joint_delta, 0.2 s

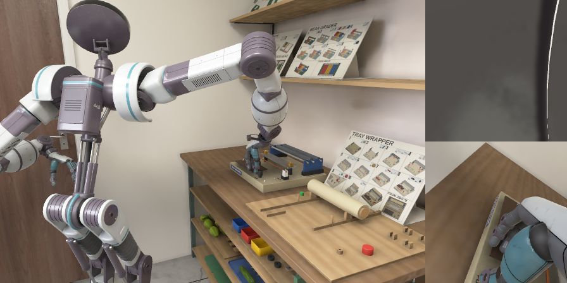R joints 54 112 -75 115 -35 21 107, 391 -598 905, 0 0 -100, 84 54 0, 42, tips 26 25 154, 34 87 154, 8 87 154. L joints -25 31 34 130 98 -102 -63, 154 341 844, -36 -28 -89, -25 95 -19, 93, tips 21 -1 153, 30 -115 154, 6 -115 154. Torso joints 496. Base. Camera -1045 -810 1397, 93 27 -24, 28 -96 -2

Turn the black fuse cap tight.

R501483515475483516520493t497507499i500500501m500500500 L500500500501499500501501t500500500i500500500m500500500 B500500500
